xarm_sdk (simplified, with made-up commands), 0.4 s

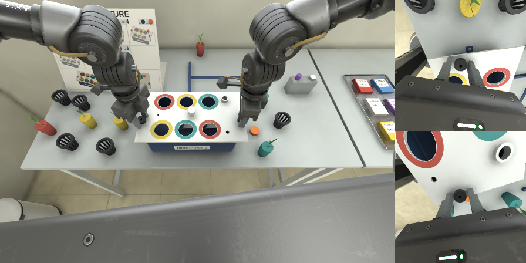R 416 -193 959, 0 0 -100, 97 -24 0, 35. L 453 137 958, 0 0 -100, 88 -47 0, 35. Base. Camera 116 -8 1444, 49 -6 -87, -12 -99 0
right.set_servo_cartesian([416.1, -193.3, 958.9, -179.7, 0.0, 76.1])
right.set_gripper_position(269)
left.set_servo_cartesian([453.4, 137.5, 958.3, -179.8, 0.1, 61.7])
left.set_gripper_position(270)
base.move(0.0, 0.0, 0.0)

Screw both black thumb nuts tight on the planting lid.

right.set_servo_cartesian([415.4, -193.2, 959.1, -179.8, 0.0, 130.1])
left.set_servo_cartesian([453.8, 136.6, 958.5, -179.7, -0.2, 115.6])
